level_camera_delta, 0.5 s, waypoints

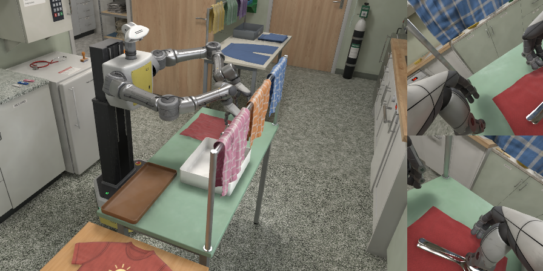R 193 957 1729, -18 97 17, 91 23 -33, 40, tips 14 23 134, 25 79 135, 6 79 135, -11 79 131. L 268 934 1911, -4 100 -7, -92 -1 40, 44, tips 14 -20 134, 25 -81 136, 6 -79 135, -11 -79 131. Base. Camera 1847, 2 51 86, 100 -4 0

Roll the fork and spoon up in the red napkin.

R482497431495507473501t500500500m500500500 L484520430493500502496t500496500i500502500m500501500r500500500 B500500500
